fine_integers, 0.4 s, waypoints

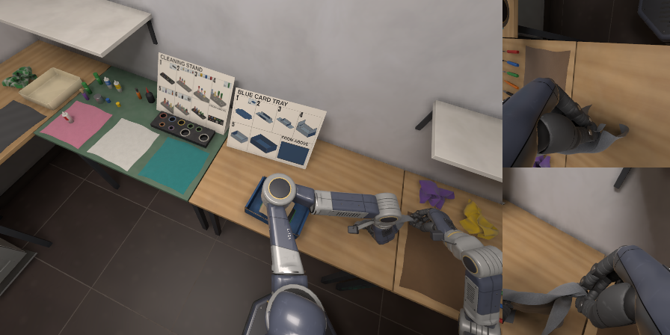R 516 -133 233, 14 24 -96, 99 2 15, 0, tips 15 43 123, 21 57 126, 4 54 125, -12 50 122, -27 53 110. L 461 -11 180, 51 9 -86, 52 76 39, 0, tips 14 -44 125, 18 -52 126, 4 -48 126, -13 -47 122, -28 -49 110. Base. Camera 61 334 1004, 48 15 -86, 37 -93 5
51584,-13276,23273,-21097,-22008,-4231,0,1540,4341,12302,2125,5677,12584,356,5437,12477,-1232,5046,12183,-2728,5251,10950,46111,-1055,17951,8815,24936,3683,0,1386,-4368,12530,1848,-5243,12594,389,-4831,12620,-1255,-4731,12165,-2794,-4913,10958,0,0,0

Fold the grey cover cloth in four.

48506,-12408,23936,-21855,-22230,-5246,0,1635,4863,12123,2089,5048,12320,388,5305,12401,-1233,5039,12184,-2735,5244,10950,44922,1249,21509,12601,24262,4979,0,1745,-6969,11475,1903,-3581,11905,471,-4097,12169,-1255,-4725,12165,-2797,-4905,10957,-4,18,1
